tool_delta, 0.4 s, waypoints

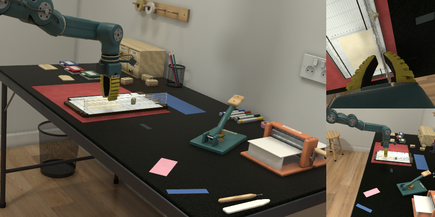R -139 469 1576, 6 100 3, 59 -1 -81, 19. Base. Camera 533, 3 30 95, 99 -12 0

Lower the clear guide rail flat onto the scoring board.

R500484513485501495513 B500500500
